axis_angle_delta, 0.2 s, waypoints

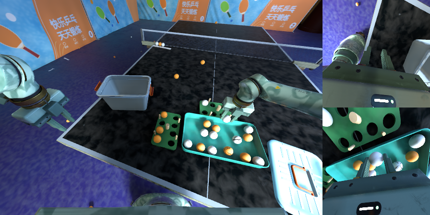R 489 -342 835, 1 0 -100, -37 -93 0, 38. L 379 348 960, 0 0 -100, 97 -22 0, 30. Base. Head 0 50. Camera 172 0 1299, 64 0 -77, 0 -100 0

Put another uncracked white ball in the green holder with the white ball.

right position: 3.8 -1.2 2.1; rotation: -0.01 0.03 -1.00 1.3; gripper: 3.7
left position: 0.0 0.0 0.0
base: 0.0 0.0 0.0
